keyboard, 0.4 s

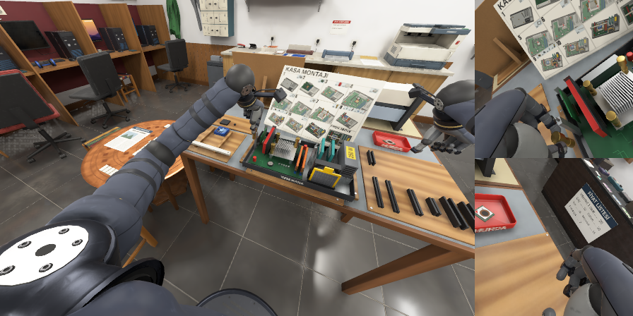R 613 340 394, 0 100 0, 99 0 14, 25, tips 17 19 106, 16 75 108, 6 44 74, -10 40 66, -21 39 60. L 65 320 508, 0 100 1, -42 1 -91, 4, tips 15 -34 124, 16 -59 126, 7 -45 63, -10 -43 56, -22 -42 51. Base. Camera 1261, 0 68 73, 100 0 0

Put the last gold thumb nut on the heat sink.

L> d81 r13 s34 i1 x4
